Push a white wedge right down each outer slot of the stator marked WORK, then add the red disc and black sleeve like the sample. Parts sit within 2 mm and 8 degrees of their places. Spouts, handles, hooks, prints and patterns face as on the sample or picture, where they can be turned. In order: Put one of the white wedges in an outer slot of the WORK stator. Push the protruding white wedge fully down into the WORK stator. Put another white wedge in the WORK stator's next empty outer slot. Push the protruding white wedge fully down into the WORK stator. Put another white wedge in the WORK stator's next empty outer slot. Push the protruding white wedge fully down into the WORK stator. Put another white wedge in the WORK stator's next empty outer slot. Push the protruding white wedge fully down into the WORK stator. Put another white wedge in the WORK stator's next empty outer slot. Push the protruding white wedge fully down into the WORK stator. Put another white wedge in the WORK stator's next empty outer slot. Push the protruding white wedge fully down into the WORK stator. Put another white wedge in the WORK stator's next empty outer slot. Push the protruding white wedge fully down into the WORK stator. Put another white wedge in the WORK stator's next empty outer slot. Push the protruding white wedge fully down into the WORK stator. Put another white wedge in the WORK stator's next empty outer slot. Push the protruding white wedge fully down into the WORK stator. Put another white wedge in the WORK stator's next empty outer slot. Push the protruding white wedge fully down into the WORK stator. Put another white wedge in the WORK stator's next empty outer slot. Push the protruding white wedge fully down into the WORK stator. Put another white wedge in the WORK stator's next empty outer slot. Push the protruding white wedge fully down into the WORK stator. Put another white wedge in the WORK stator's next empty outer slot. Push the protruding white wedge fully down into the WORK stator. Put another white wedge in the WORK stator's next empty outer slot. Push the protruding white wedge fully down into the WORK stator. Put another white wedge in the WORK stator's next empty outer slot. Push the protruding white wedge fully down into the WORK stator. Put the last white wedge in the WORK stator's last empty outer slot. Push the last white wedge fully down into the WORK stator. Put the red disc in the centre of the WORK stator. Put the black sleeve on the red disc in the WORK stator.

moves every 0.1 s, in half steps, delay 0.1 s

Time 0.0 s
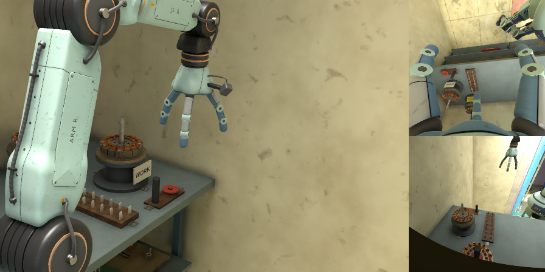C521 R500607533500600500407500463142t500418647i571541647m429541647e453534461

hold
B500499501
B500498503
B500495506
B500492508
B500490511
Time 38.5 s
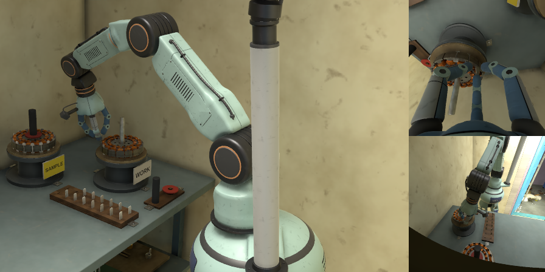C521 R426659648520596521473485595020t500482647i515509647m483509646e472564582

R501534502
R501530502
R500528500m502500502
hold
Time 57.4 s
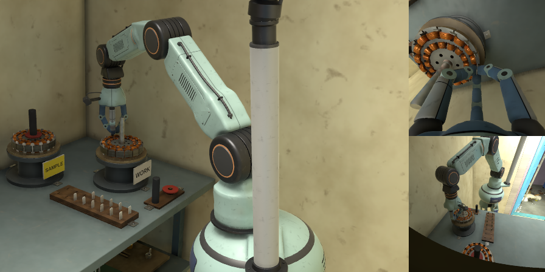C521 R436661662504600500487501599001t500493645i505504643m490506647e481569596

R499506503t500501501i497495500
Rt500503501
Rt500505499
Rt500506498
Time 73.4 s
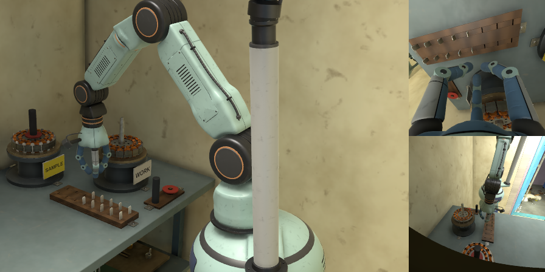C521 R431677610503600503468498595019t500483647i515508646m485509647e478553571

R503566488495470504500
R503554497496480502500
R502536499
R500518500
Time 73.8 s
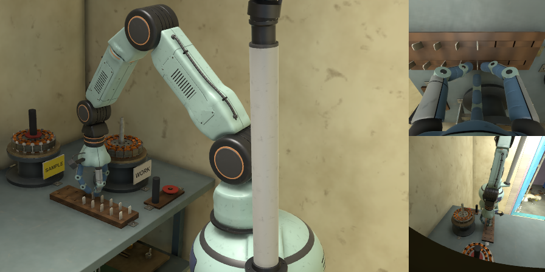C521 R431690608500600500451500587019t500483647i515508646m485509647e473558574

hold
R500500500
hold
Rt500507500i496498500m504497500
Ri495497499
Rt500507500i494497499m504497500
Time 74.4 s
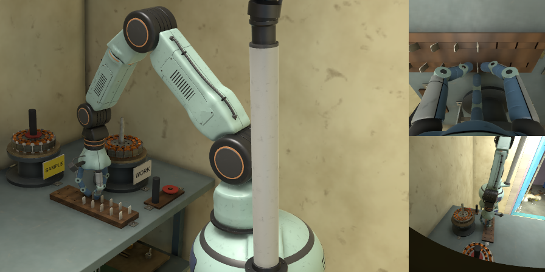C521 R431691608500600500452500587017t500484647i514508646m485509647e472560575

Rt500506499i494496498
Ri494496498
Rt500503499i494496498
Rt500504498i493496497
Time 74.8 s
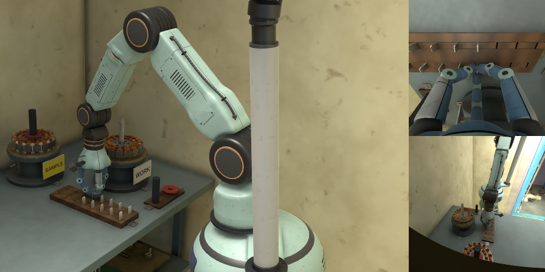C521 R431691608500600500452500588004t500492647i508505645m489506647e472560575

Rt500506496i493496496
Rt500508496i492495495
Rt500508495i492494494
Rt500508496i493492495
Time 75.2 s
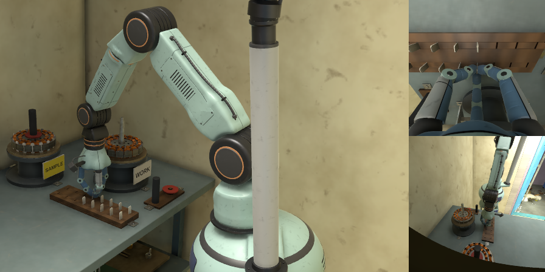C521 R431691608500600500452500588002t500493646i506505645m489506647e472560575

Ri494491494
hold
R500498500
R500480500500502500500
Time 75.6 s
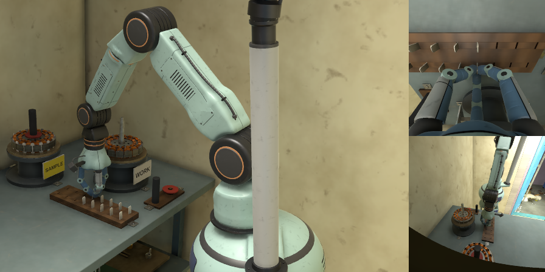C521 R431691608500600500452500588002t500493646i506505645m489506647e472560575

R500458500500504500500
R500434504500516500500
R499418512500528500500
R497412528500534500500
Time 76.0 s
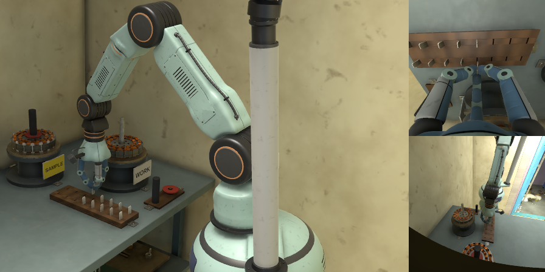C521 R431683608500600500457500590002t500493646i506505644m489506647e476555572

R494416545500536500500
R493426561500538500500
R492436572499538498500
R491450581499536498500
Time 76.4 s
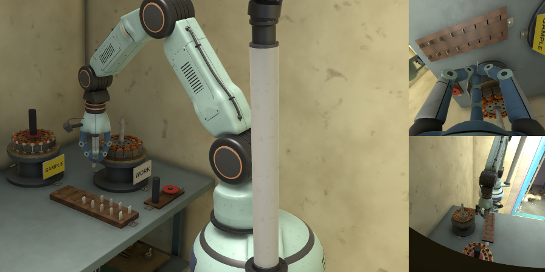C521 R430662619500600500486500599002t500493646i506505644m489506647e483550573

R490460588500536500500
R488474594502536499500
R492488596502536499500
R497496598500536500500
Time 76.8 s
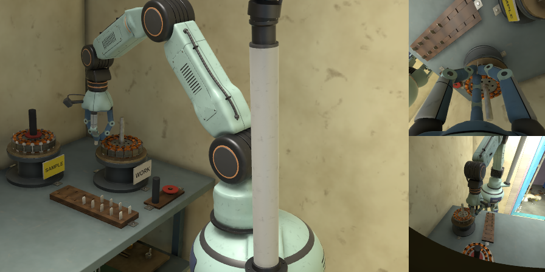C521 R428655638500600500514500599002t500493646i506505644m489506647e481557583

R505500597501536502500
R524502590503536501500
R546502576502536499500
R567502548502534499500
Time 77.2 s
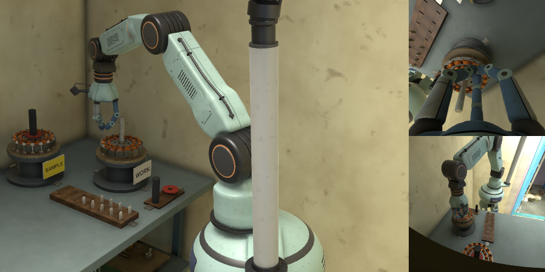C521 R430655657500600499537500593002t500493646i506505644m489506647e481565592

R576504522500532500500
R565504503500526500500
R546504494502518499500
R522502494
